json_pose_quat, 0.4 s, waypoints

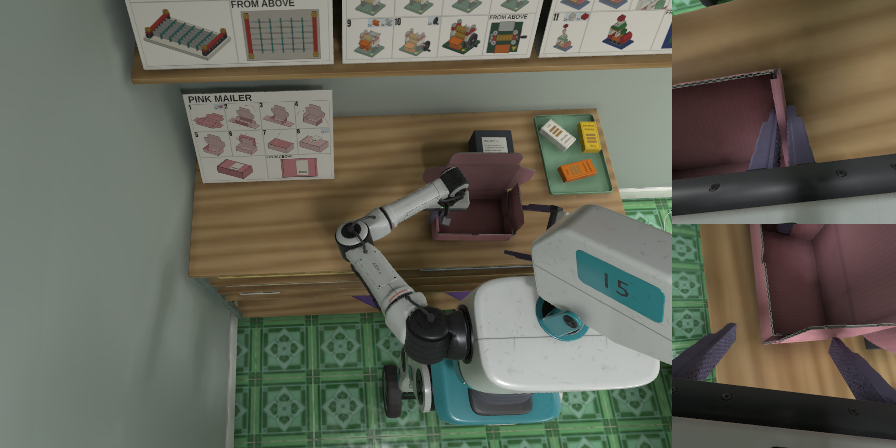R 391 -116 866, 42 46 -78, 90 -29 32, 127. L 448 112 827, 0 0 -100, 4 100 0, 9. Base. Camera -82 432 2203, 36 -1 -93, -3 -100 0
{"right": {"position": [0.391, -0.116, 0.866], "rotation": [0.050, -0.731, -0.596, -0.328], "gripper": 0.127}, "left": {"position": [0.448, 0.112, 0.827], "rotation": [0.001, -0.021, -1.000, 0.000], "gripper": 0.009}, "base": [0.000, 0.000, 0.000]}

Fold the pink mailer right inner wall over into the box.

{"right": {"position": [0.401, -0.112, 0.871], "rotation": [0.037, -0.734, -0.602, -0.311], "gripper": 0.122}, "left": {"position": [0.447, 0.111, 0.822], "rotation": [0.004, -0.022, -1.000, 0.002], "gripper": 0.000}}
